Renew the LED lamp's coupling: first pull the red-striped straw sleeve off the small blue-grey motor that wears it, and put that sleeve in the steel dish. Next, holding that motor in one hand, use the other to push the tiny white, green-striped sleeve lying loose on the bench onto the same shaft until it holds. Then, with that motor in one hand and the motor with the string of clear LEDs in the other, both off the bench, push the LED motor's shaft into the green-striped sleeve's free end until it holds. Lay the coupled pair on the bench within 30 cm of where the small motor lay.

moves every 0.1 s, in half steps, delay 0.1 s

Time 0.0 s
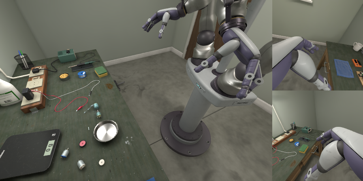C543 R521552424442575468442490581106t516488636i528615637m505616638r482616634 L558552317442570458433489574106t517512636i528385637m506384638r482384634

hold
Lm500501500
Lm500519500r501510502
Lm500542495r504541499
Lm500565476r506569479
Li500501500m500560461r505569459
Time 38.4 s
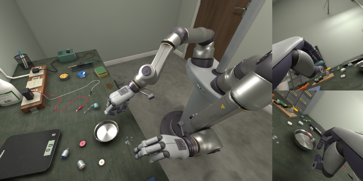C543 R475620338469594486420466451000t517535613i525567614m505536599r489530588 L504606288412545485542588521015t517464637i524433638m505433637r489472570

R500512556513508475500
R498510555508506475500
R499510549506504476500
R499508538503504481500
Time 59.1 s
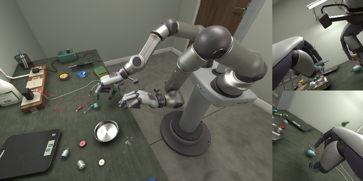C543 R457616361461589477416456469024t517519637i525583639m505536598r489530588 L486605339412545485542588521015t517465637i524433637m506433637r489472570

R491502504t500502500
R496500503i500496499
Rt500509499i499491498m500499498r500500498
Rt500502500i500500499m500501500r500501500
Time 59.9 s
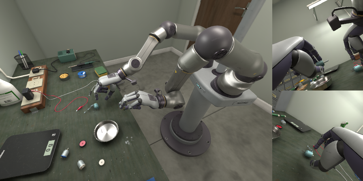C543 R454617361459588476417453469016t516524637i525578638m505537598r489531588 L486606337412545485542588521015t517465637i524433637m505433637r489472570

R471498474500504500500 L516500452
R473508475 L519500447
R480516483499502502500 L519500451
R485520490 L513500462
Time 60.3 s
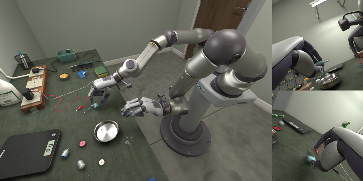C543 R448618356459588477416454471017t516524637i525578638m506537598r489531588 L490605327412545485542588521015t516465637i524433637m506433637r489472570

R491516495 L508500475
R496510498 L505498487
hold
R500502500 L500500500
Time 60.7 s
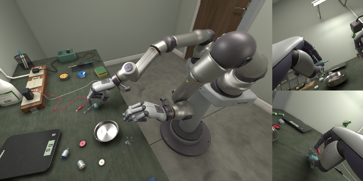C543 R447620355458588476417453472017t516524637i525578638m506537598r489531588 L492605322412545485542588521015t516465637i524433637m505433637r489472570

hold
hold
R500504500
R500510500
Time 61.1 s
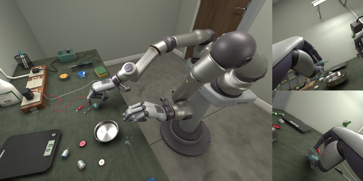C543 R447621355458588476417453472017t516524637i525578638m506537598r489531588 L492605322412545485542588521015t516465637i524433637m505433637r489472570

R500512500
R500512500
R500510500
R500500500
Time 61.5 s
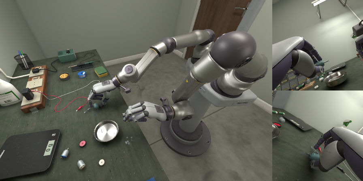C543 R447623355458588476417453472016t517525637i525578638m506537598r489531588 L492605322412545485542588521015t516465637i524433637m505433637r489472570

hold
hold
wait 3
R496500503t500502500
R495502506t500506500i500496501
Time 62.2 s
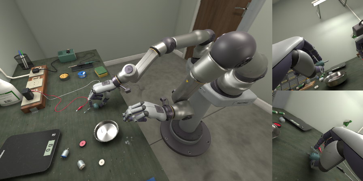C543 R447623355458588477417453472016t517525637i525578638m506537598r489531588 L492605322412545485542588521015t516465637i524433637m506433637r489472570

hold
R499504502t500505500i500496500
R500504500t500505500i500493500
R500504500t500504500
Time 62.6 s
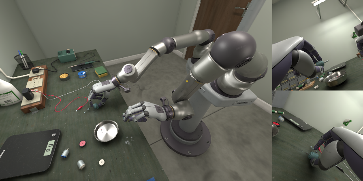C543 R446623356458588477417453472009t517530637i524574639m506537598r489531588 L492605322412545485542588521015t516465637i524433637m506433637r489472570

Rt500504500i500494500
Rt500505500i500494500
Rt500501500i500498500
Rt500504499i500494498m500499499r500500499 Lt502482494
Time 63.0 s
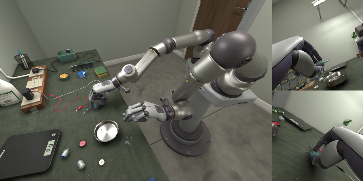C543 R446624356458588477417453472002t517534637i524568639m505537598r489531588 L492605322412545485542588521015t516465637i524433637m506433637r489472570

Rt500508497i499491496m500498495r500498495
hold
Rt501510497i499491497m500498495r500499495
Rt502509498m500498495r500499495
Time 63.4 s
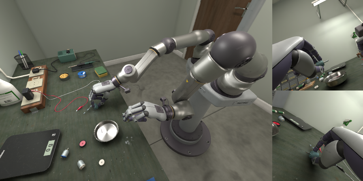C543 R446624356458588476417453472000t516535637i524566638m505535595r489529584 L492605322412545485542588521015t517465637i524433637m505433637r489472570

R502500501m500498495r500499495
R507500504501500498500m500498495r500499495
R514500507504500497500m500498495r500499495
R524500510504502497500t501507498i499492498m500499495r500499495
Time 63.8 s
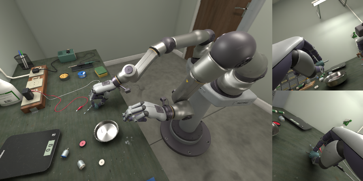C543 R447624356459588477416453472000t516535637i524566638m505533590r489528578 L492605322412545485542588521015t517465637i524433637m506433637r489472570

R533500515505502498500m500499495r500500496
R540500518
R540502518
R539502520
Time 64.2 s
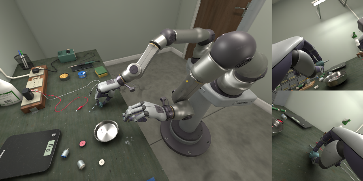C543 R453624359459589480416455471000t516535637i524566638m505532585r489528573 L492605322412545485542588521015t517465637i524433637m505433637r489472570

R539502520
R540500518497500501500
R536500517496498500500t502507498r500501501
R527500514497498501500
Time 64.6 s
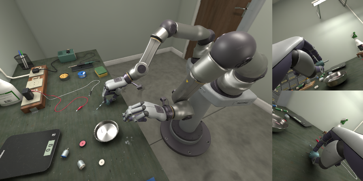C543 R462624363458588479416454472000t516535637i524566638m505532584r489528573 L492605322412545485542588521015t517465637i524433637m505433637r489472570

R518502509497498501500
R509500505
hold
hold
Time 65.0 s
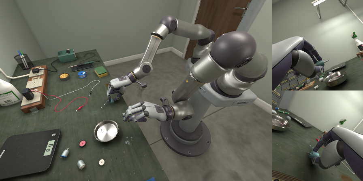C543 R466624365458588476417452471000t516535636i524566638m505532584r489529574 L492605322412545485542588521015t517465637i524433637m506433637r489472570

hold
Rt501504499i500496499
R500498500t500501500i500501500
R500496500t500499500
R500496500t500498500i500502500
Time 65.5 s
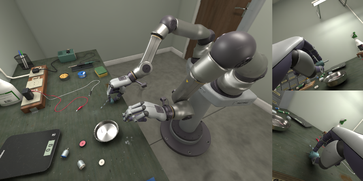C543 R466623365458588476417453471000t516535637i524567639m506532584r489529574 L492605322412545485542588521015t517465637i524433637m506433637r489472570

R500496500t500497500i500502500
R500496500t500494500i500506500m500501505r500500504
R498498499504504497500t500490500i501510500m500502509r500501509
R498500499509506496500t501493500m500503510r500502510
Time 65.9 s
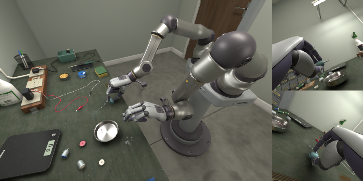C543 R466623365459588477416453472005t516530637i524571639m505532586r489529576 L492605322412545485542588521015t517465637i524433637m506433637r489472570

R497500496514508491500m500503509r500502509
R498498495517510489500t500499500r500501506
R498498495517510484500m500502504
R497500496515510481500
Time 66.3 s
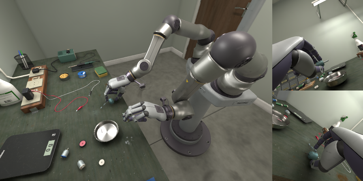C543 R466623365464593489411462473016t517525637i525578639m506535597r489530587 L492605322412545485542588521015t517465637i524433637m506433637r489472570

R495502497511508479500
R496502498507506477500r500500501
R496502500501502476500
R496502500495500475500
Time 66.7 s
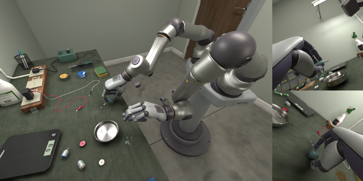C543 R466623365480598496405480475017t516524637i525579639m505536598r489530588 L492605322412545485542588521015t517465637i524433637m506433637r489472570

R496506503488498476500
R499508502482494477500i500498499
R495508504482494479500
R495508504478492482500
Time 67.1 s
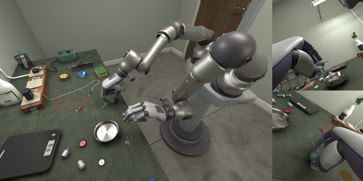C543 R465623365497599485404493474017t516524637i525578638m506536598r489530588 L492605322412545485542588521015t517465637i524433637m505433637r489472570

R498508504478492486500
R500506504479492489500
R501504503484494492500
R499504502489498494500
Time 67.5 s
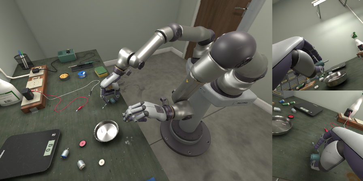C543 R465623364507595470405497469016t516524637i525577638m506536598r489530588 L492605322412545485542588521015t517465637i524433637m506433637r489472570

Ri500500501
hold
R502502501
hold
hold
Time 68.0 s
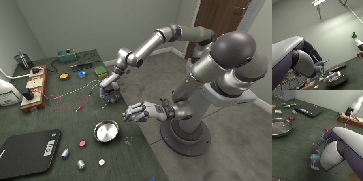C543 R465623364509594467405498468016t516524637i525578638m506536598r489530588 L492605322412545485542588521015t517465637i524433637m506433637r489472570

R502508501
R502512501
R500500500500500500500
R502500501
Lt501482494i500508497
